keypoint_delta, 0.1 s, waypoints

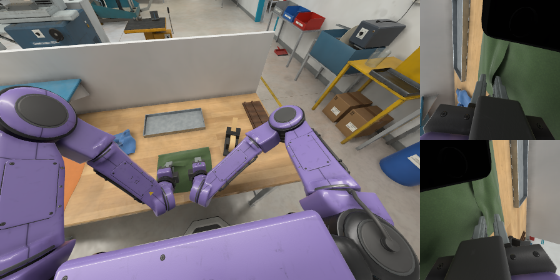R -54 591 289, -15 59 80, -10 -81 58, 18. L -183 590 265, -15 58 80, 10 81 -57, 18. Base. Head -10 55. Camera 625, 0 82 57, 100 0 0

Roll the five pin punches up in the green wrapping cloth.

R501498494500501500500501501 L501498495501501500500501500 B499500500 E502497
